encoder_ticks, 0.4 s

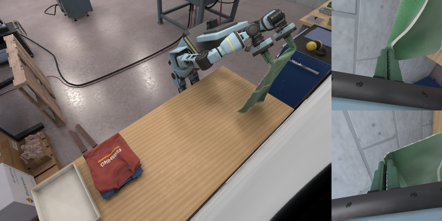R joints 147 16 -72 68 -117 90 -42, 651 -109 576, 83 -2 -56, -56 0 -83, 4. L joints 147 23 -73 72 65 -88 -44, 654 150 574, 84 -1 -55, -55 0 -84, 2. Torso joints 408. Base. Camera 904 -1086 1207, -48 37 -80, 64 77 -3
3719,2231,1225,2823,714,3075,1572,4,3717,2306,1215,2866,2793,1050,1547,2,408,0,0,2048

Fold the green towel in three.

3724,2229,1226,2817,707,3067,1569,3,3722,2303,1218,2861,2785,1055,1545,0,408,0,0,2048
